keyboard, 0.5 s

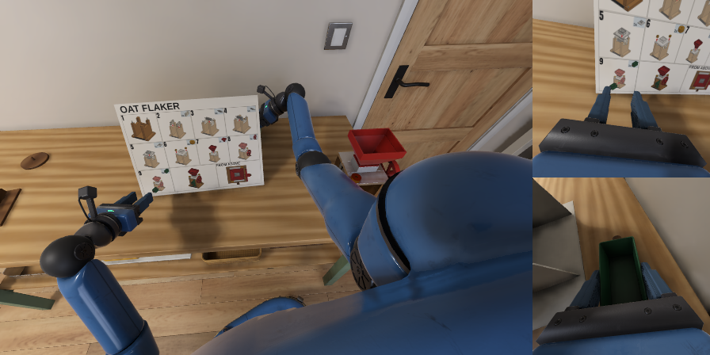R -66 530 715, -76 65 6, 8 0 100, 68. L -365 498 325, 4 46 89, 100 0 -5, 37. Base. Camera 592, 0 78 63, 100 0 0

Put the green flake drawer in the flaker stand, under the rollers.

R> r58 i3 q2 x11
